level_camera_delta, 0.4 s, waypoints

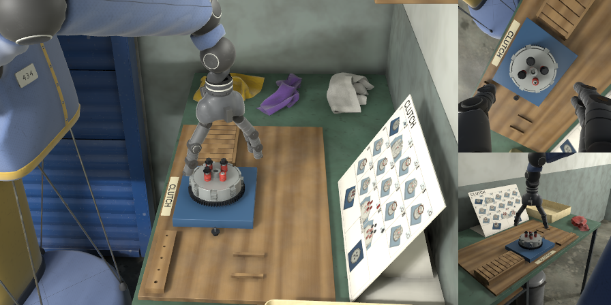R -40 850 1253, 0 100 0, 90 0 43, 150, tips 0 -87 179, 15 86 180, -15 86 179. Base. Camera 1805, -2 56 83, 100 3 0

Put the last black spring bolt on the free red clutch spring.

R499500495500489500493t500506498i500494499m500494499 B500500500
